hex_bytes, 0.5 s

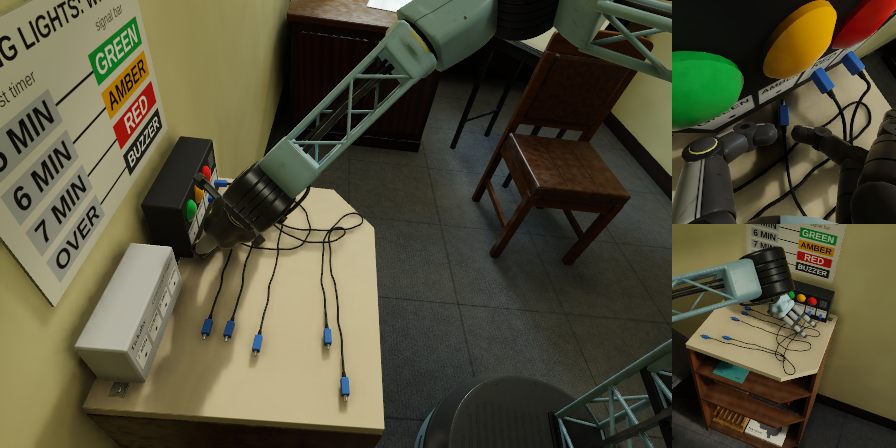R -176 619 555, -38 81 45, 60 -16 79, 17, tips 0 -21 157, 30 125 157, 0 19 160, -30 124 157. Camera 628, 8 71 70, 99 -11 0

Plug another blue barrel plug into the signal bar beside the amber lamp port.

8087F880B800800800F3580083180A8008008008007BE801800800800
